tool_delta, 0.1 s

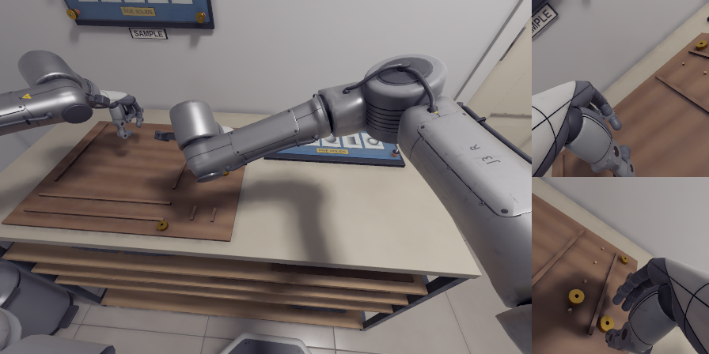R -122 457 464, 0 100 1, 21 -1 98, 35, tips 14 25 134, 25 77 135, 6 76 135, -11 44 71. L -384 413 551, 1 100 0, -21 0 -98, 13, tips 16 -30 122, 18 -72 124, 7 -47 80, -11 -43 71. Base. Camera 515, 0 75 67, 100 0 0

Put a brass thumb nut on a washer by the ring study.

R500500503501500501499t500500500i500499500m500500500r500500500 L500500500500500500501t500500500i500500500m500500500r500500499 B500500500
